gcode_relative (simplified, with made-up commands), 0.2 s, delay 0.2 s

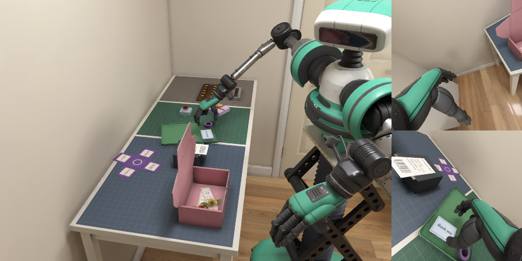R 410 -443 86, 3 1 -100, 100 4 3, 63, tips 15 8 124, 24 86 125, 6 85 126, -10 40 66, -21 39 59. L 358 476 316, 0 0 -100, -100 0 0, 96, tips 15 12 123, 21 -106 124, 4 -106 125, -13 -107 122, -28 -104 102. Base. Camera 652 959 888, -11 -85 -51, -99 14 -2

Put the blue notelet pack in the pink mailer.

T1 G91 G1 X-1.7 Y-2.3 Z-27.7 A0.0 B0.0 C-2.6 S67.1
T1 M100 (thumb) 0.0 -0.9 0.0
T1 M100 (index) 0.0 0.9 0.0
T1 M100 (middle) 0.0 1.4 0.0
